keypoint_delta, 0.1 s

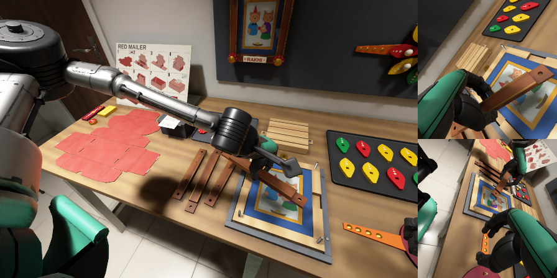R 344 359 85, 0 100 0, -77 0 64, 35, tips 15 22 124, 24 72 125, 7 72 125, -10 40 66, -21 39 60. L 104 388 290, -2 100 1, -71 -1 -70, 22, tips 16 -28 124, 24 -65 125, 7 -65 125, -10 -43 56, -22 -42 50. Base. Head 30 35. Camera 478, -5 67 74, 100 7 0

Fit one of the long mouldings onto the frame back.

R501499501499499499499499499t500499500i500500500m500499500r500500501l500500500 L548498485510501518500500479t503472490i498513495m498515494r500500500l501501501 B500500500 E500500
